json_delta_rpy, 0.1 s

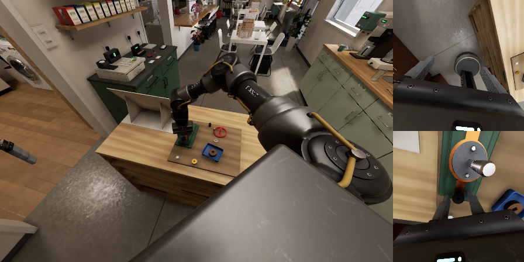R 562 -258 74, 0 0 -100, -42 -91 0, 42. L 549 316 360, 0 0 -100, 0 -100 0, 110. Head -35 49. Camera 114 -44 712, 54 -37 -76, -57 -82 0

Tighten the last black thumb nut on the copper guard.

{"right": {"rotation": {"roll": 0.0, "pitch": 0.0, "yaw": 11.8}}}
